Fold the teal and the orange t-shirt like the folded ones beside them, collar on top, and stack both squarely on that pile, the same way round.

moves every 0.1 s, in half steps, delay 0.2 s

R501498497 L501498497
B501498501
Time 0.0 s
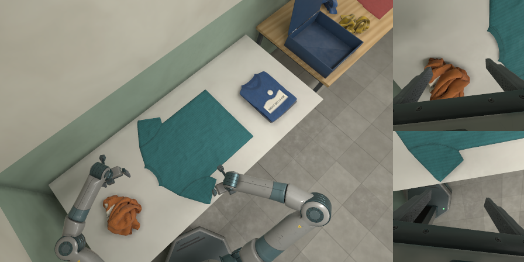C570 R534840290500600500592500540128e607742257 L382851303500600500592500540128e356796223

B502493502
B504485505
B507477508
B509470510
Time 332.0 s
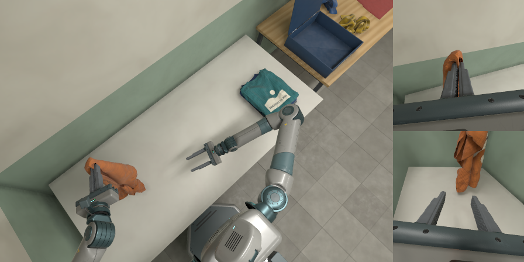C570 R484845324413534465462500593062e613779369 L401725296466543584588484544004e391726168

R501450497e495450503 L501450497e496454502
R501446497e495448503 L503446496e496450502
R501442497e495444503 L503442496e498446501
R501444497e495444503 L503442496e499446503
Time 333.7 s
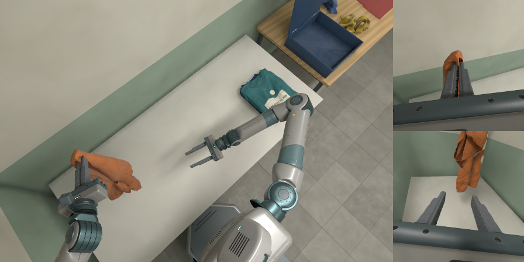C570 R484819324413534465462500593062e613753369 L401698296466543584588484544004e391700168

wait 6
R498496496 L502496499501498502500
R494492497500502500500 L503496501501494502500
R490490494 L501496502501490502500
R484488493 L501496502500486500500
R482484492501502502504e517562481 L502496504500484500500
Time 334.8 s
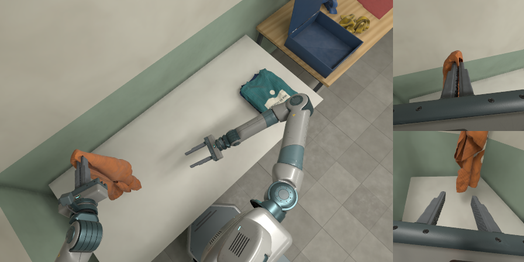C570 R483818324413534465463500593062e613754369 L401698296465543583588485545004e391699168

R479482491500504500500e522586474 L501496506500480500500
R480480493e523588471 L501496506501478502500
R477476495500506500503e510578476 L501494506501474502500
R472474495501506502500 L499494507501472502500
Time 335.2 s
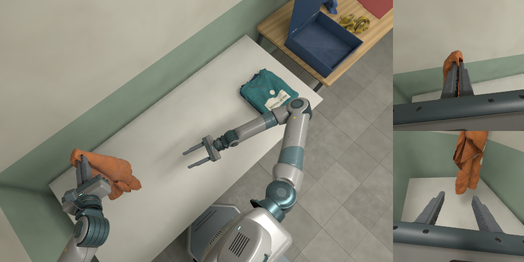C570 R480816323413534466464500593066e616762367 L400698297458543580584485552004e392696172

R468472495501506502500 L498494508500470500500
R466470496501508502500 L498496508500468500500
R465470494501508502505 L498496508501466502500
R467470493 L499494507501466502500
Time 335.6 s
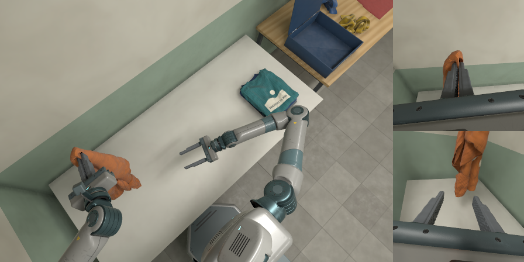C570 R476813322412535468466500594069e616773363 L400697299446543573575485564004e394690179

R467472493500506500503 L499494507501468502500
R467472493500506500500 L499494507501468502500
R467472491500506500500 L498496508501468502500e531462565
R466472492500506500500 L498494508500468500500
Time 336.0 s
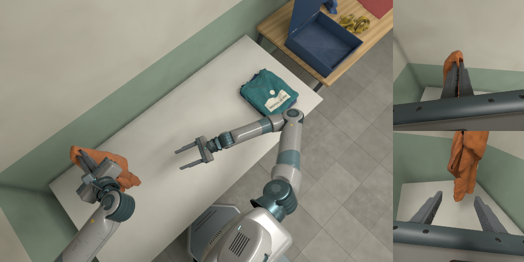C570 R470808321411534471469500595077e612780363 L400697301434542562562485577004e398683190

R466470492500506500505 L498494508500468500500
R466472492500506500500 L499494507501468502500
R466472489501506502503 L499496507501468502500e539466563
R466472492501506502500 L499496507501468502500e550458557
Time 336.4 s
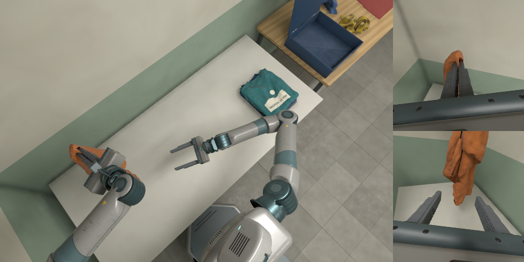C570 R465805321410534474472500596082e606784363 L399697303425542551550485586004e403677200

R467472491500506500500 L499494507501468502500e560450551
R467472491500506500500 L499494507501468502500e565450547
R470474491500506500504 L501494506500470500500e564454545
R473476492 L500496504500474500500e554464541
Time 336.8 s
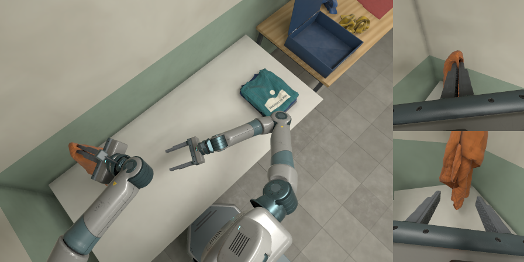C570 R459800319409534477476500597085e599788363 L399696305416542535531485594004e410670209

R477478495501504502500 L499496503500478500500e545472537
R480484493 L498496501501482502500e539478529
R484488493500502500500 L498496501503486501500e533482523
R490490494500502500500 Le528484514
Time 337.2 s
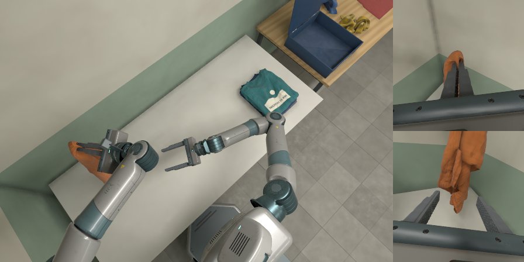C570 R454797319408534479478500598089e593791363 L399696306412542523518485597004e420663215

L501496497500494500500
R498496496
hold
hold
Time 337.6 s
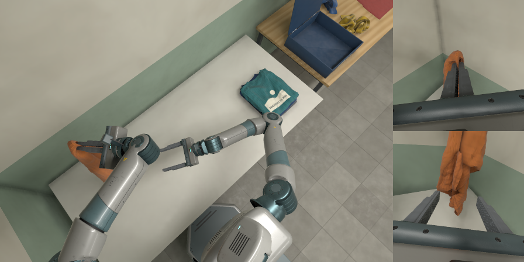C570 R452795318408534481479500598089e590792364 L398696307411542517511484598004e425660218

hold
hold
hold
hold
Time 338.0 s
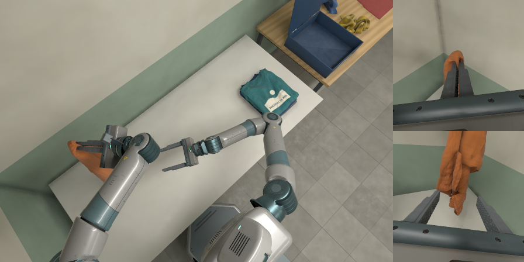C570 R452795318408534481480500598089e589792363 L398696307411542515510485598004e425660218

L501496493
hold
hold
L500498496
hold
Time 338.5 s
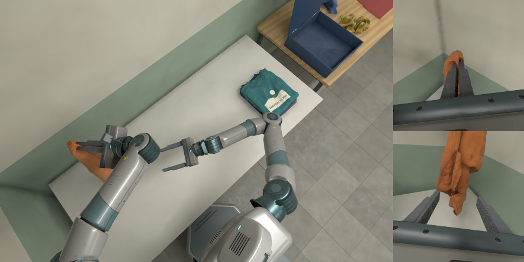C570 R452795318408534481480500598089e590792363 L398696307411542515510485598004e425660218

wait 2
L502498495498502501500
R502500499 L502498495494504501500
R502502499502498499500 L502498495489508501500
R503504501 L503498494485510502500
R502506504 L503500494482514501500
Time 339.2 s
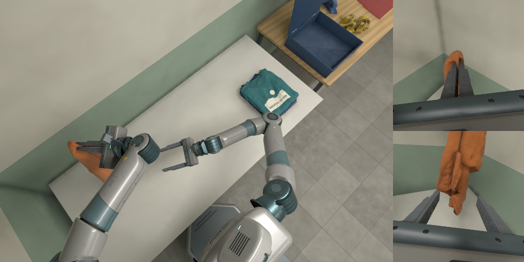C570 R452795318408534481480500598089e590792363 L398696307411542516511486598004e425660218

R503508505502496499500 L503500494479516503500
R503510505 L503500494474518503500e498498488
R506510506499494498500 L505500493468522504500
R506512506499494498500 L505500493465524503500
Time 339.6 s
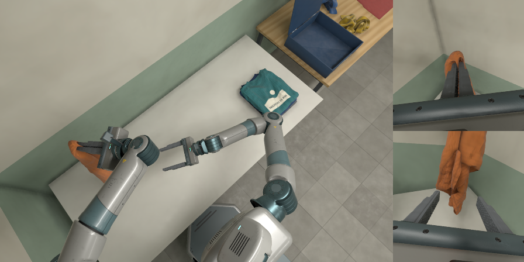C570 R452796319408534480479499598089e591791364 L398696307411543518517494598004e424660216

R507512508501494497500 L505502493461526503500
R505516509501494497503 L505502493461528503500
R505514509502494499500 L505502493459528504500
R505514509502494499500 L505502493462530505500
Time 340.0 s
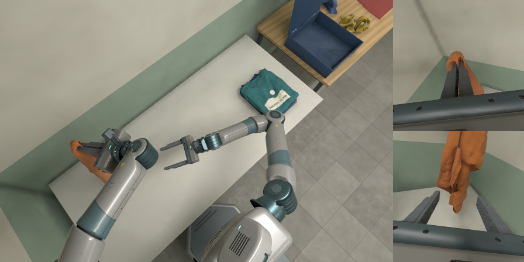C570 R453798321409535477475500597089e592788365 L399696306413546521530514594004e424659213

R505514509502494499500 L505502493462530505500
R507514508501494497500 L506502490463530507500e493500483
R505516509501494497500 L506502490461530508500e496498484
R505514509 L507500492461530508500
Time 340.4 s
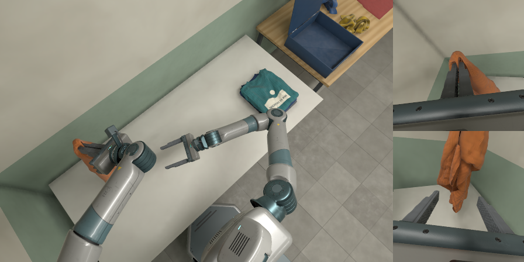C570 R453801323410536474472499596092e594785366 L400697306416549524544535582004e423660211

R505514509501494497500 L505500493461530508500
R505514509 L505500493463530507500
R505514509501494497500 L505502493463532507500
R507516508502494499500 L505502493464532509500
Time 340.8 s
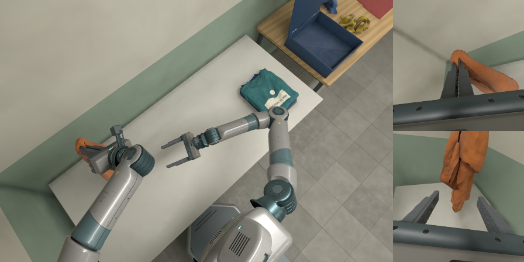C570 R454803325412537471469499595092e595781367 L401698305419551527555554564004e422659208

R505514509502494499500 L505502493464532509500
R505514509502494499500 L505500493465532510500
R505514509501494497500 L507500492465532510500
R505514509501494497500 L507502492465532510500e495502487
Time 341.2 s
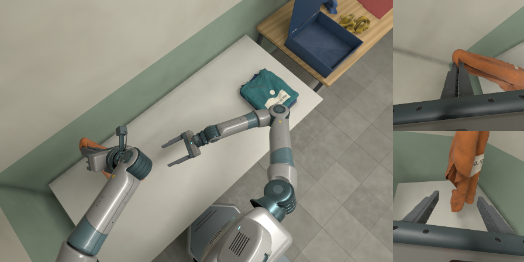C570 R455806327413538469466499594092e596778368 L401698304421554530562566544004e421660205

R505514509501494497500 L507502492465532510500
R507514508502494499500 L505502493465532510500
R507514508502494499500 L505500493465534510500
R507514508502494499500e499492503 L505500493466534509500
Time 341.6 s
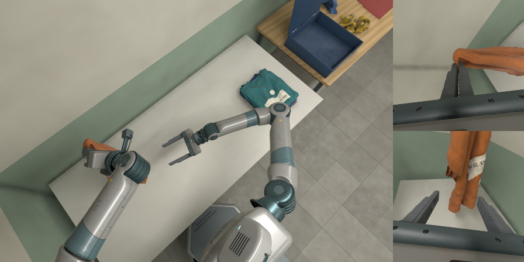C570 R456809329415539466462499593092e596775369 L402699304424556533563576514004e420660203

R505514509501494497500 L505502493467534511500
R505514509 L505502493467534511500
R505514509501494497500 L505502493466534512500
R505514509501494497500 L505502493466534512500
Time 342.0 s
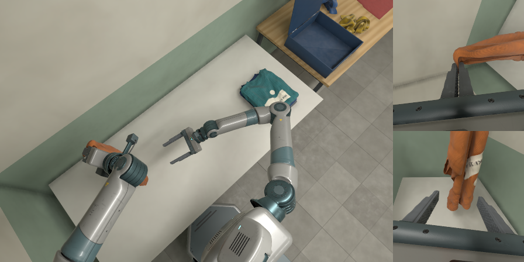C570 R457811330416540463460499592092e596774369 L403699303427559535560580490004e418661200

R505514509501494497500 L505502493468534513500
R505514509502494499500 L505502493468536513500e492504490
R505514509502494499500 L507502492468536513500e494504489
R507512508502494499500 L507500492468536513500
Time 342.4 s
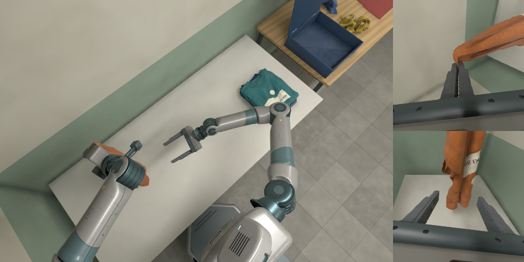C570 R457814333418542461456499590092e596775369 L404700303431561537549578461004e417662199

R507514508 L507500492468536513500
R507514508501494497503 L505500493468536513500
R505514509 L505502493469536515500
R503514510501494497500 L505502493471536514500
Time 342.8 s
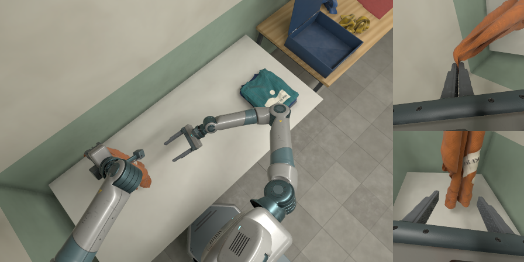C570 R458817335420542458453499589092e597777368 L404701302434564540533572439004e416663196

R505516509502494499500 L505502493471536514500
R505514509502494499500 L505502493471536514500
R507514508502494499500 L505500493472536515500
R506514511501494497500 L507500492472538515500e493506495
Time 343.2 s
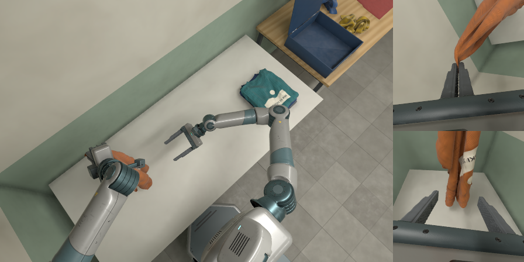C570 R459819337422544456451499587095e596780368 L405701301437566542514562423004e414664195

R506514511501494497500 L507500492469538515500e495504496
R506514511 L507502492469538515500
R505514509502494499500 L506502494472538515500
R505514509502494499500 L506502494474538515500
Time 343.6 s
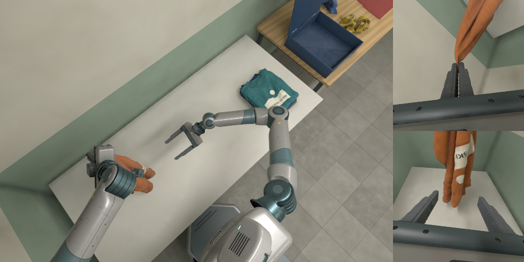C570 R460822338424545453448499585095e596781367 L406702301441568543492548413004e413665193

R505514509501494497500 L505500493474538515500
R505514509501494497500 L505500493474538515500
R505514509501494497500 L505500493475538516500
R505514509 L505502493475538516500
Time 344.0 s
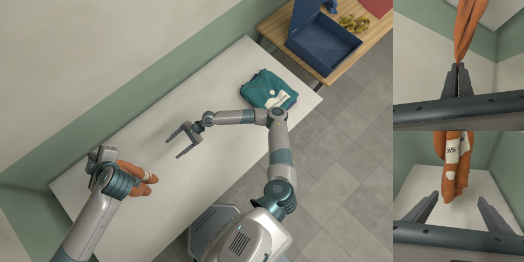C570 R460824340425545451445499584095e595783367 L407702300444570544472534410004e411666193

R507512508502496499500 L505502493476536515500e495506498
R507512508502496499500 L505502493478532514500
R506510506502496499500 L506500494482528512500
R503508505500496500500 L506500494484524509500
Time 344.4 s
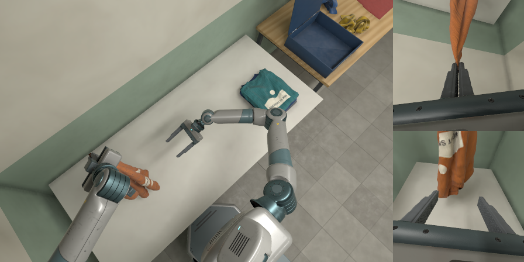C570 R461827342427546449442500582095e594784366 L407703300448572545449516416004e410668192

R502506504 L504500495486520508500
R501504502500496500500 L502498495489516506500
R501502502 L502498495493512504500
L502498495495508503500
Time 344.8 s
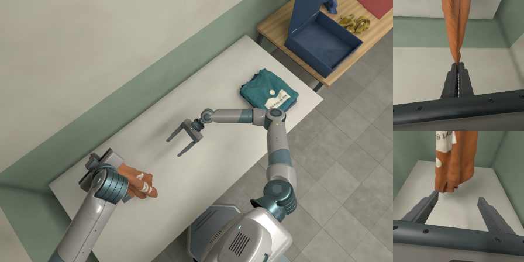C570 R462829344429547447441500580095e593785366 L408703299450574545436504423004e409669191

R504500498 L503498496
Re495494503
hold
hold
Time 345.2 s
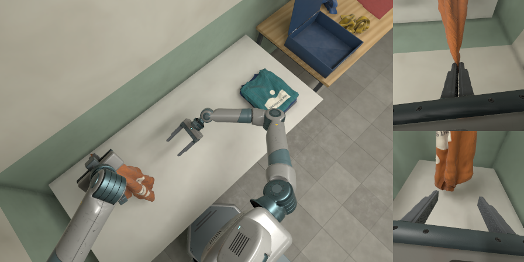C570 R462829344429547447440500580095e593786366 L408704299451574545432500426004e409669191

hold
hold
hold
hold
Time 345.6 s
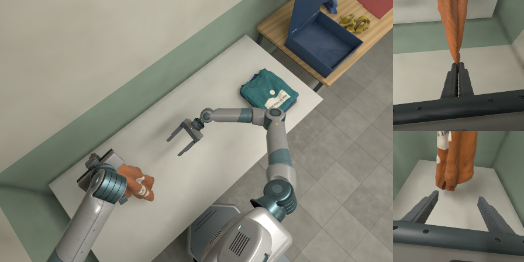C570 R462830344429547447440500580095e593785366 L408704299451574545432500427004e409669191

hold
hold
hold
hold
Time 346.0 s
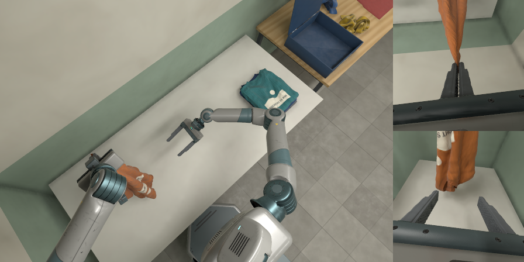C570 R462830344429547447440500580095e593785366 L408704299451574545432500427004e409669191

hold
hold
hold
hold
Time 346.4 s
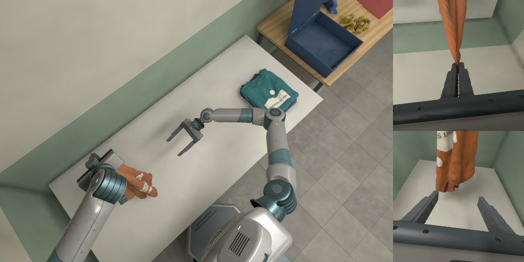C570 R462830344429547447440500580095e593785366 L408704299451574545432500427004e409669191

hold
hold
hold
hold
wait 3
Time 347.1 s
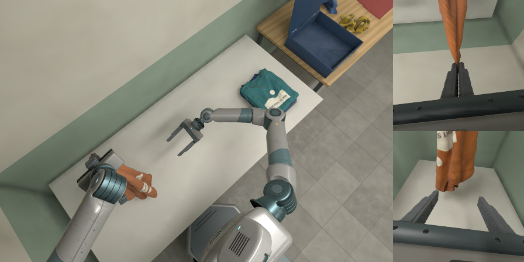C570 R462830344429547447440500580095e593785366 L408704299451574545432500427004e409669191

hold
hold
hold
hold
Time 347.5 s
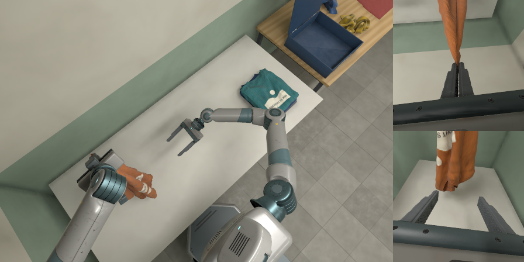C570 R462830344429547447440500580095e593785366 L408704299451574545432500427004e409669191

hold
hold
hold
hold
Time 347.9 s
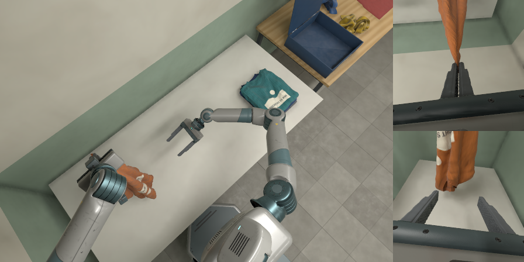C570 R462830344429547447440500580095e593785366 L408704299451574545432500427004e409669191

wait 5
R498498496 L503496494
R498498496502498499500 L504496495499502503500
R497500495502496499500 L506496494499504503500
R495500496502494499500 L508496493497506504500
